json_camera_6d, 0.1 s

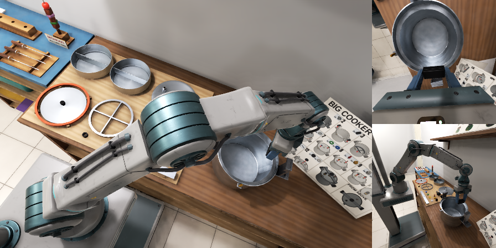R 291 83 681, 1 52 85, 49 -74 45, 53. Base. Camera 1626, 11 -45 -88
{"arm": {"position": [0.291, 0.083, 0.681], "rotation": [-0.870, -0.418, 0.264, 0.494, -0.744, 0.450], "gripper": 0.053}, "base": [0.000, 0.000, 0.000]}

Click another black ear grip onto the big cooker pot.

{"arm": {"position": [0.341, 0.105, 0.676], "rotation": [-0.905, -0.353, 0.238, 0.425, -0.783, 0.455], "gripper": 0.043}, "base": [0.000, 0.000, 0.000]}
